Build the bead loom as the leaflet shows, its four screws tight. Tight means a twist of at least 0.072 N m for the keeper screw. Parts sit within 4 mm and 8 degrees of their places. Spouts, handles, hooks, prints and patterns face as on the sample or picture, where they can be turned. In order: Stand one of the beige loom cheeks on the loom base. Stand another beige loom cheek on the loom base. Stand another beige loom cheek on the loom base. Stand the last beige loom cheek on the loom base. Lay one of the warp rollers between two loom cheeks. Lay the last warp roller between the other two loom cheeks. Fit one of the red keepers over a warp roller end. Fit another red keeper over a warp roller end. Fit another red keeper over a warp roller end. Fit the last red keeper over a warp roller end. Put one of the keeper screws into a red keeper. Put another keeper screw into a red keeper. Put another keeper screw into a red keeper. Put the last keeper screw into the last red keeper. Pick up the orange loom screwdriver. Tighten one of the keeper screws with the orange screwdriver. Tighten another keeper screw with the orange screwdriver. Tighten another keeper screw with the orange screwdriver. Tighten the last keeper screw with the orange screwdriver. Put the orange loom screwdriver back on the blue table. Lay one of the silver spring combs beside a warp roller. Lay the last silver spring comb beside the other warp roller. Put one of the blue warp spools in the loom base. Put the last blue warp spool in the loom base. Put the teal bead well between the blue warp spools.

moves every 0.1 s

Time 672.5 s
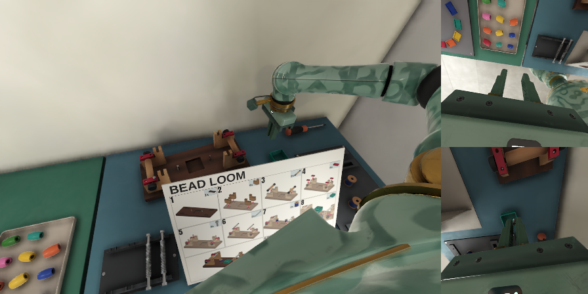C550 R542617363501600501463500593008e600545324 L397573255503600494598498519032e374528189 E469550

R432496524
R434500521501500500500
R440504516
R452508511
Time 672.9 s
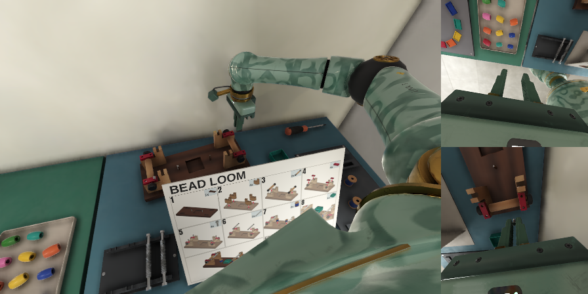C550 R515617372501600501461500592008e576549336 L397572254503600494598498519032e374528189 E469550

R470512506
R486512503
R496508501
hold
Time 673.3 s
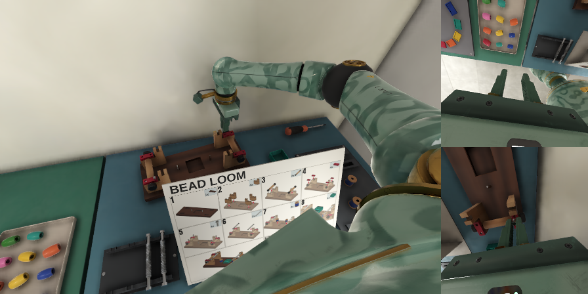C550 R506621374501600502462499592008e567552337 L397572255503600494598498519032e374528189 E469550

hold
hold
R501500500
R501503500499501501500
R501505500499501502500
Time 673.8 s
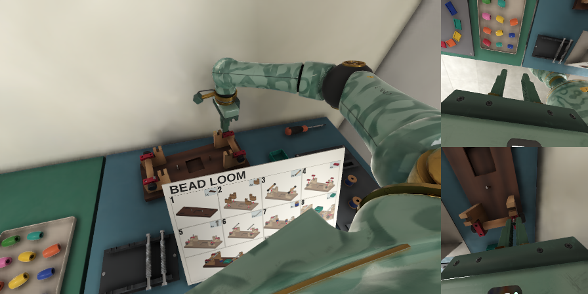C550 R506621374500600501463499593008e567552337 L397572255503600494598498519032e374528189 E469550

R501505500
R501505501500500501500
R500506500
R500506500
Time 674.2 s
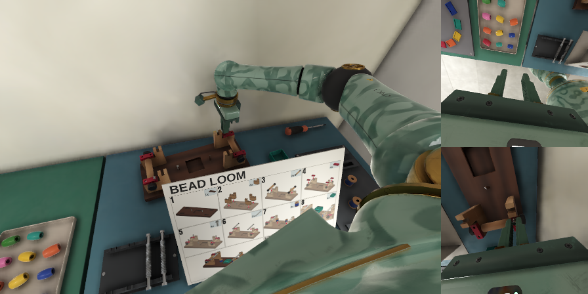C550 R506624374498600500463499593008e567554337 L397572255503600494598498519032e374528189 E469550

R501505500
R501505500
R501506500
R500506499
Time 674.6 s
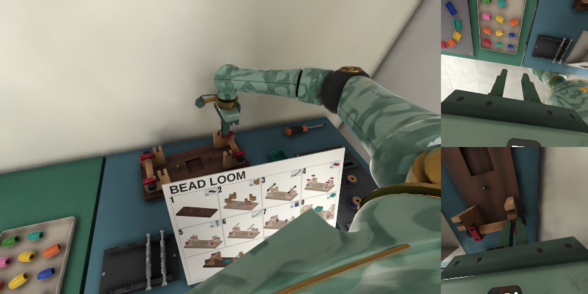C550 R506626375499600501463499593008e567555336 L397572255503600494598498519032e374528189 E469550

R500506499
R500504500
hold
hold
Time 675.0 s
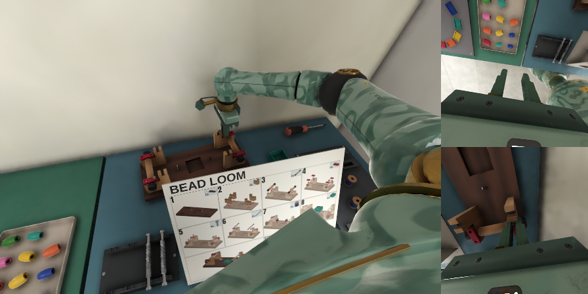C550 R506628374499600501463499593008e566556336 L397572255503600494598498519032e374528189 E469550

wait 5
R500500500500500500516
hold
hold
hold
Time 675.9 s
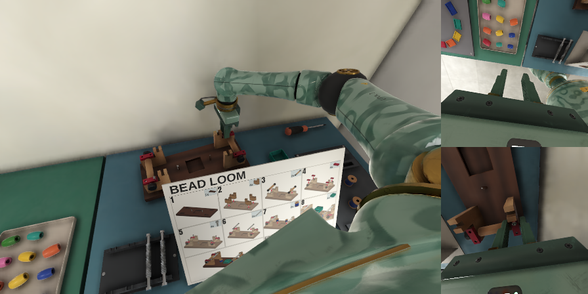C550 R506628374499600500463499593024e566556336 L397572254503600494598498519032e374528189 E469550

R501497499
R502489499
R507481499500501500500
R524480496499502500500
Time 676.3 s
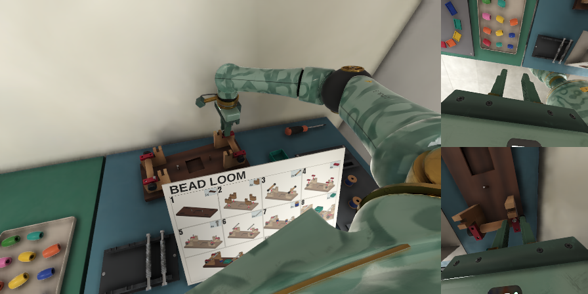C550 R507624374499600501463499593024e568554336 L397572254503600494598498519032e374528189 E469550

R543483493499504500500
R559489489500507500500
R568494486500509500500
R571498482499511500500
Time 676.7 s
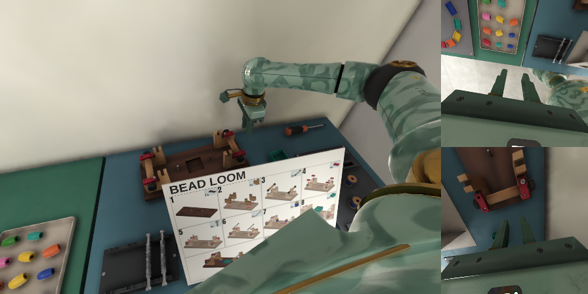C550 R529619370499600501472499596024e589549331 L397572255503600494598498519032e374528189 E469550

R571500479499513500500
R570502476499514499500
R569503473499514499500
R567505470499515499500
